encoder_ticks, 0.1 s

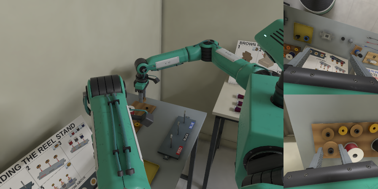R joints 91 52 -100 85 -89 81 -150, 657 -369 892, 1 1 -100, -5 100 0, 42. L joints 136 57 -110 114 120 -98 55, 464 286 1168, 0 0 -100, 0 100 0, 110. Torso joints 594. Base. Camera 228 643 1644, 33 -77 -55, -93 -37 -3
3087,2638,915,3016,1039,2966,340,42,3598,2696,795,3350,3412,935,2676,110,594,0,0,2048

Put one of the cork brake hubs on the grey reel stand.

3101,2702,921,3146,1032,2985,404,30,3598,2696,795,3350,3412,935,2675,110,593,0,0,2048
